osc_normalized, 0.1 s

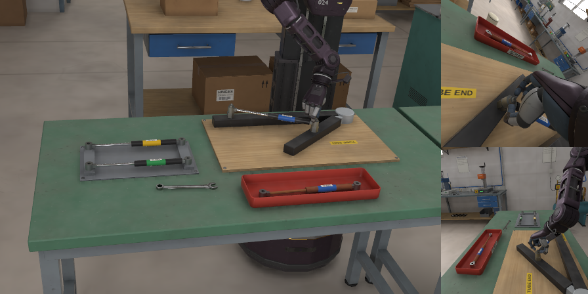R 522 -108 68, -1 0 -100, 88 -48 -1, 11, tips 14 22 90, 15 55 91, 6 37 55, -8 34 50, -18 34 45. Base. Camera 2118 -576 843, -87 9 -48, 7 100 6

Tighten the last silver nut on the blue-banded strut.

[0.005, 0.000, -0.002, -0.001, -0.002, 0.345, 0.75, -0.001, 0.008, 0.003, -0.001, -0.011, 0.004, 0.000, -0.001, 0.011, 0.000, 0.000, 0.014, -0.003, 0.003, 0.014, 0.000, 0.000, 0.000]
